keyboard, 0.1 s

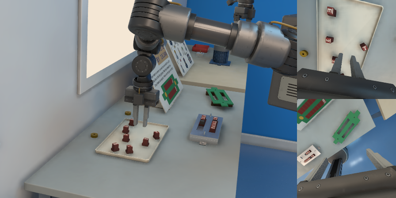R 431 228 1715, 0 100 0, 60 0 80, 110. L 8 494 1244, 1 100 0, 95 -1 -30, 23. Camera 561, 2 31 95, 100 -7 0

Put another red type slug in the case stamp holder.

L> a11 f3 s6
